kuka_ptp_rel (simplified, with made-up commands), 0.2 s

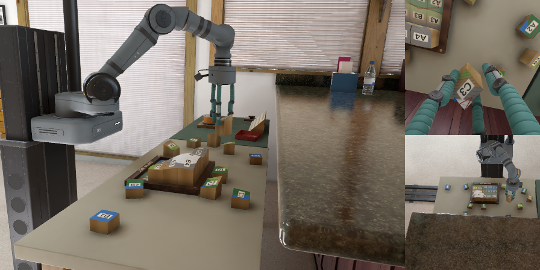R joints 26 -62 33 75 -25 84 -45, 546 179 153, 2 0 -100, -84 54 -1, 52. Torso joints 676. Base. Camera 726 -951 361, -21 95 -23, 97 22 4

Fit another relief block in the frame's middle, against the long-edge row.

PTP_REL {A1 8.67, A2 -6.42, A3 -6.36, A4 11.07, A5 2.23, A6 -5.95, A7 14.64}
GRIP(12.6)
